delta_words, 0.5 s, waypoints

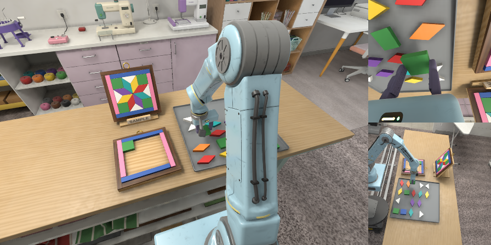R 64 557 512, 5 100 1, -96 5 -28, 48. Base. Head -17 45. Camera 1506, 0 71 71, 100 0 0

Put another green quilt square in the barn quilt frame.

R left 174 down 11 near 8 tipaway 1 ccw 3 tipright 2 close 10 B500500500
